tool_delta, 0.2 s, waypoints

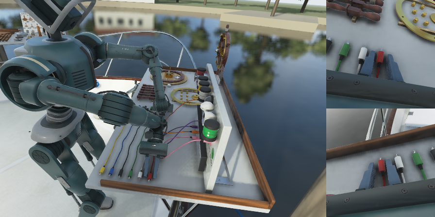R -15 599 491, -8 58 -81, -99 0 10, 25. L 38 599 973, 8 59 80, 99 0 -11, 27. Base. Camera 1494, 3 52 85, 100 -6 0

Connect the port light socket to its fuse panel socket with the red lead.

R498501501500500500476 L499500501500500500473 B500500500
